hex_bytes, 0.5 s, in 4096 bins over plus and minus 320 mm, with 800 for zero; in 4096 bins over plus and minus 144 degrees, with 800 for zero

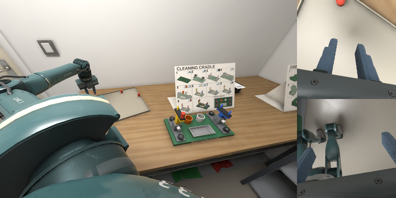R 435 147 -134, 0 100 0, 65 0 -76, 110. L -393 382 568, -16 98 16, 73 1 68, 31. Base. Head 49 37. Camera 468, 0 60 80, 100 0 0

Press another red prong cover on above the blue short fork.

800800800800800800000962766920825812772B7D800800800800800
